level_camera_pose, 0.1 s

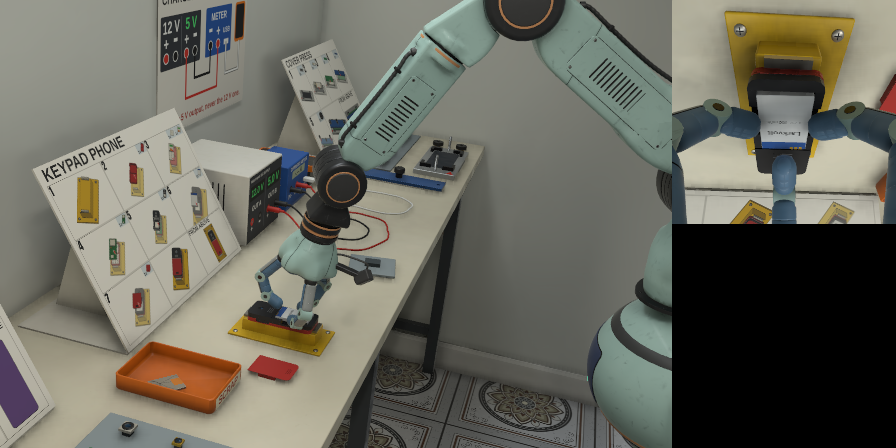R -19 614 1117, -23 97 8, -69 -11 -71, 34, tips 0 -27 133, 22 14 133, -19 11 130. Base. Camera 654, 3 38 93, 100 -9 0
R495654529477597508431489429034t500500500i500500500m500500500 B500500500

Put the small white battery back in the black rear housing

R495654529478597506431488429019t500505498i497495498m501499500
